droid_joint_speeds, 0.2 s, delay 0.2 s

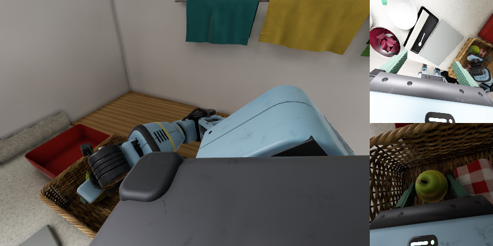R joints 61 59 -54 135 34 -90 72, 452 -274 934, 56 -8 -82, -15 -99 0, 74. L joints 153 16 -95 60 124 -115 50, 483 123 1354, 0 0 -100, 0 -100 0, 110. Torso joints 458. Base. Head -72 36. Camera 109 -83 1390, 25 -77 -59, -95 -31 0

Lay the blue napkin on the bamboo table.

[0.01, 0.00, 0.01, 0.00, 0.01, -0.01, 0.00, 0.25, 0.00, 0.00, 0.00, 0.00, 0.00, 0.00, 0.00, 0.00, 0.000, 0.000, 0.000, 0.00, 0.00, 0.00]
